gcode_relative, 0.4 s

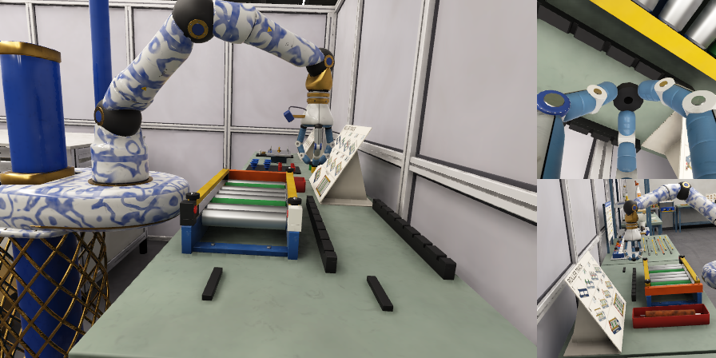R 582 39 176, 2 0 -100, 0 100 0, 24, tips 0 -18 146, 18 11 146, -18 11 146. Base. Camera 487 -838 286, -3 98 -19, 100 4 4

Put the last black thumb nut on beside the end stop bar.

G91 G1 X-74.2 Y55.2 Z-3.0 A0.1 B0.2 C35.5 S9.3
M100 (thumb) 0.0 -1.8 1.1
M100 (index) -0.7 -0.8 -0.1
M100 (middle) -0.1 0.4 0.2
